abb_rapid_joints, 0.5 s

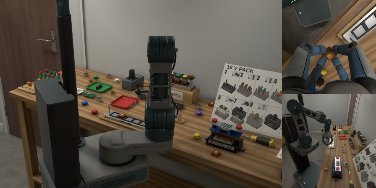R joints 21 -82 -12 137 1 55 31, 330 147 108, 0 0 -100, 87 49 0, 27, tips 0 -22 157, 23 0 157, 0 24 157, -23 0 157. Torso joints 587. Base. Camera -407 -1153 875, 41 82 -40, 89 -45 0
MoveAbsJ [20.9,-82.3,-12.2,136.7,0.5,55.4,31.4], vmax, fine, tool0;
g_MoveTo 26.9;
Set_thumb [0.0,-22.0,157.3];
Set_index [23.3,0.0,157.0];
Set_middle [0.0,23.9,157.4];
Set_ring [-22.9,0.0,157.1];
Set_torso [587.1];
Set_base [0.0,0.0,0.0];

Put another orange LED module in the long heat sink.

MoveAbsJ [6.5,-82.3,-2.0,128.5,-0.4,53.6,47.1], vmax, fine, tool0;
g_MoveTo 12.2;
Set_thumb [0.0,-13.9,153.8];
Set_index [12.1,0.0,152.5];
Set_middle [0.0,11.8,152.2];
Set_ring [-12.7,0.0,152.6];
